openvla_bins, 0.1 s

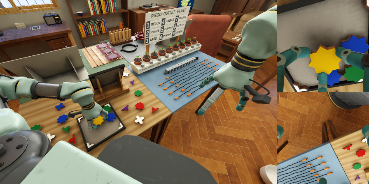R 278 30 397, 0 68 73, -92 -29 26, 142, tips 0 -82 147, 71 41 147, -71 41 147. L -227 161 604, 0 68 74, -78 -46 43, 50, tips 0 33 146, 29 -17 146, -29 -17 146. Base. Head 23 47. Camera 600, 0 -68 -74

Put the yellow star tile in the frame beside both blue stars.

128 128 128 128 128 128 255 128 128 128 128 128 128 128 128 128 128 128 128 128 128 128 64 128 128 128 128 128 128 128 128 128 128 128 128 128 128
